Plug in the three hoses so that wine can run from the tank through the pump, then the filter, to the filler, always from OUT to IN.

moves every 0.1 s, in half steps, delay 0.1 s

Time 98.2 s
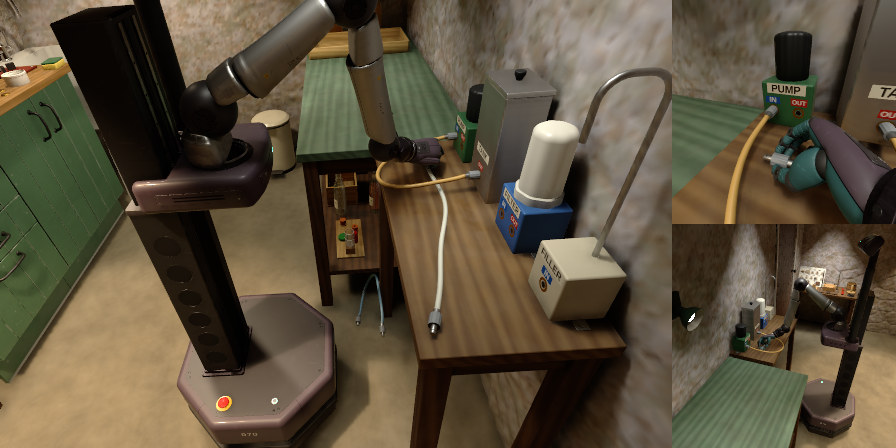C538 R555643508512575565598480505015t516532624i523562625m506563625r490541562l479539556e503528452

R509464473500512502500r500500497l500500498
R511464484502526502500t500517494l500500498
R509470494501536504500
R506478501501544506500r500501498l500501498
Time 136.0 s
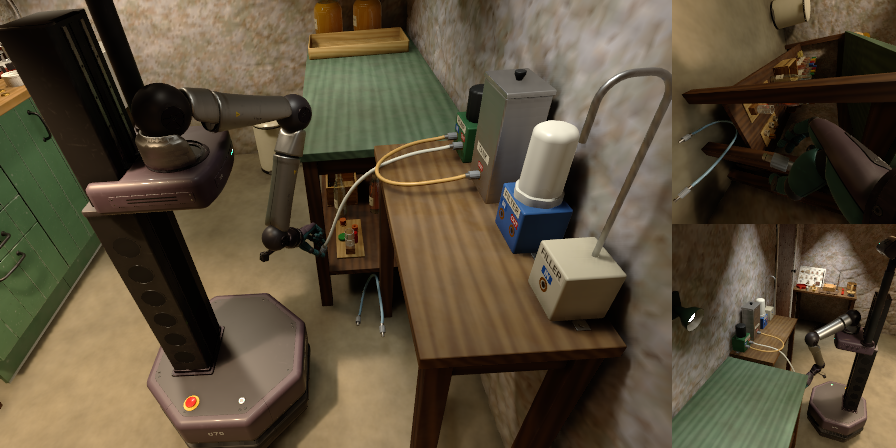C538 R472720500566575507490499600041t515519624i524575626m506575625r490540566l479539559e464603506

hold
hold
Rt500505500i500494499m500496500
hold
Ri500494500m500496500
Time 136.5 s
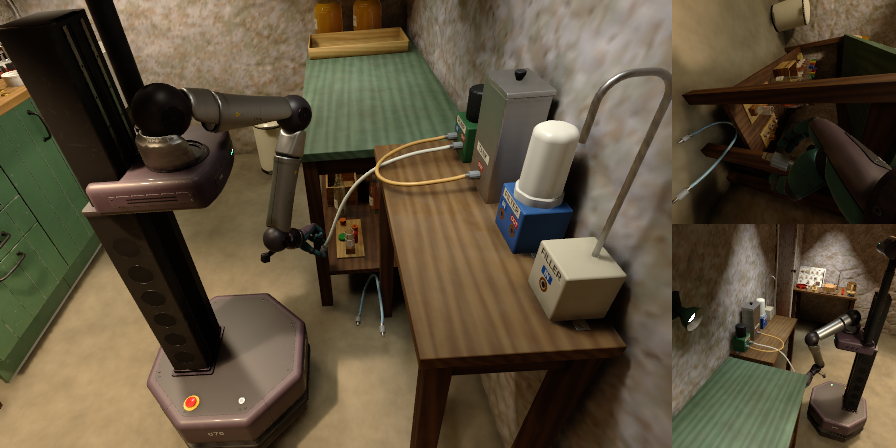C538 R473720500566575508490499599036t515521624i524572625m506573625r490540566l479539559e464603506

Rt500504500i500496500m500496500
Rt500504500i500496500m500496500
Ri500495500m500496500
Rt500504500i500496500m500496500
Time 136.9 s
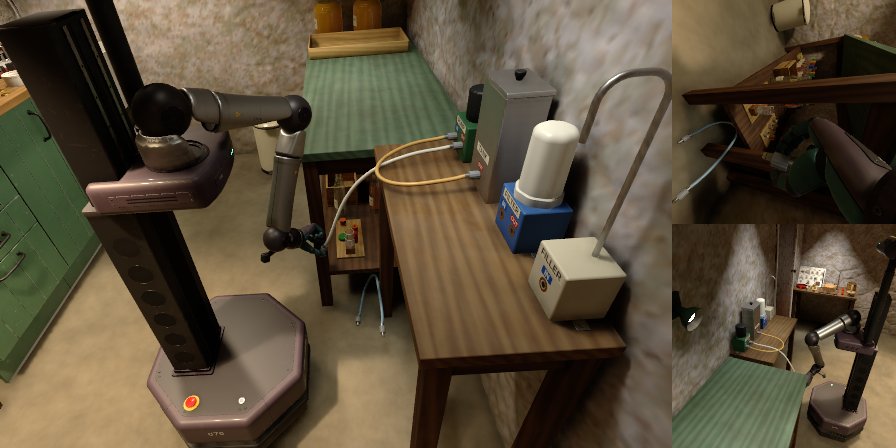C538 R473720500566575507490499599026t515526624i524566625m506568625r490540566l479539559e464603506

Rt500504500i500496500m500496500
Rt500504500i500495500m500496500
Rt500499500i499500500m500496500
Ri500501500m500495500
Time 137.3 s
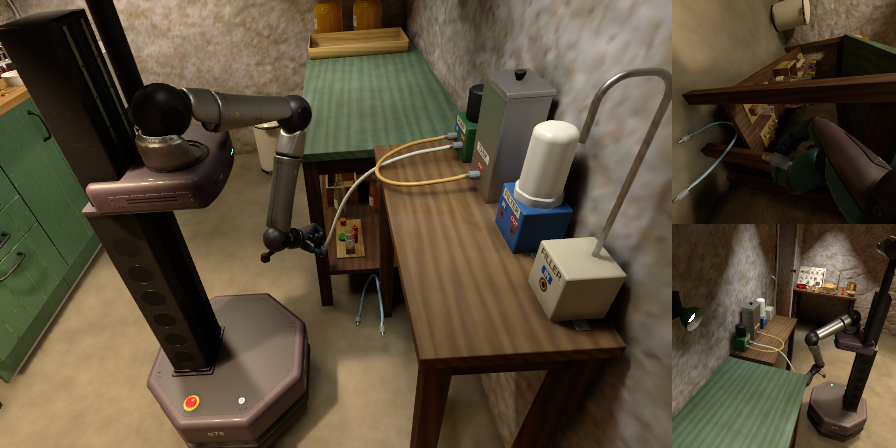C538 R473720500566575507490499599019t515529625i524562626m506563625r490540566l479539559e464603506

Rt500508498i499496499m500498499
Rt501522493i499489497m500494497r500500498l500500498
Rt503533487i498484494m499488494r500500497l501500497
Rt504534486i497483494m499485493
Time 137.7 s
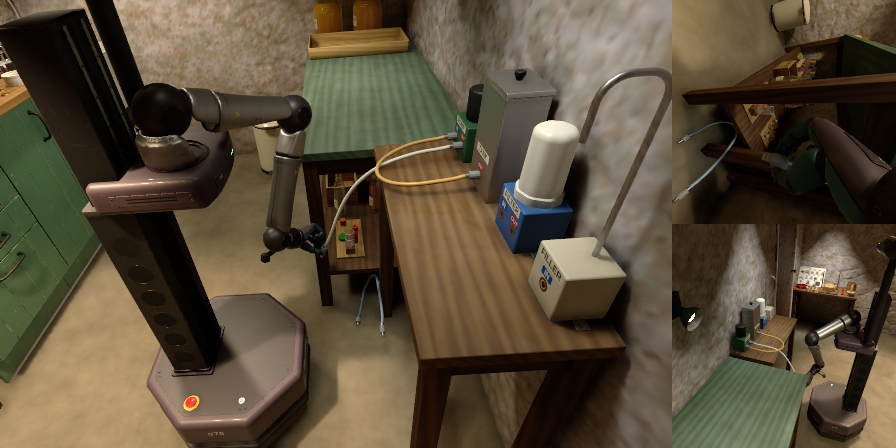C538 R473720500566575507490499599016t515531624i524561625m506562625r490540565l478539558e464603506

Rt504532486i497483493m499485492r500500497l501501497
Rr500500497
Ri497482493m500484492l500500498
Rr500500497l500500498
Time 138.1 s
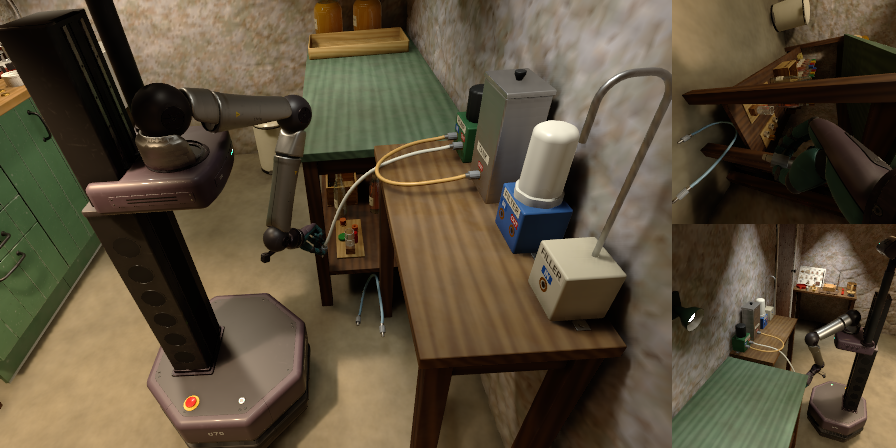C538 R473720500566575507490499599015t515532624i525561625m506562625r491540561l479540555e464603506

hold
Rr499501497l500501498
R499496496
R501488484500498500500
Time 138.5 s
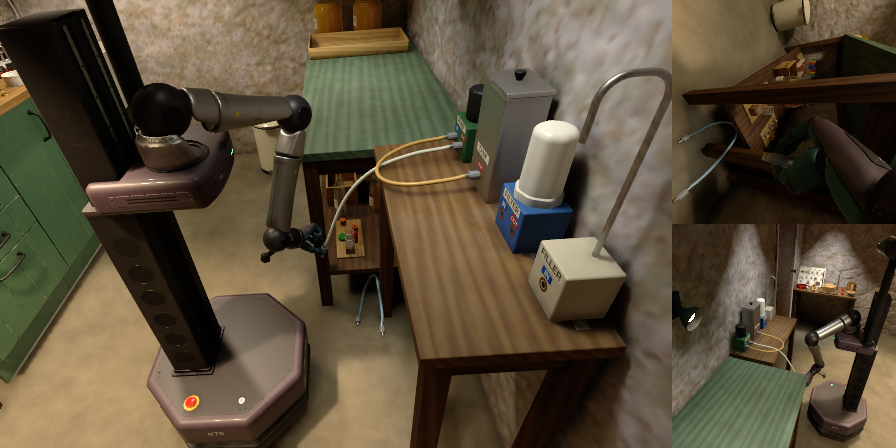C538 R473720500566575507490499599015t515532624i524560625m508562625r490541558l479541552e464603506

R504476468498496500500r500501499l500501499
R507460450489488502500
R510446435479480504500
R514438425472472507500t505532486r500501499
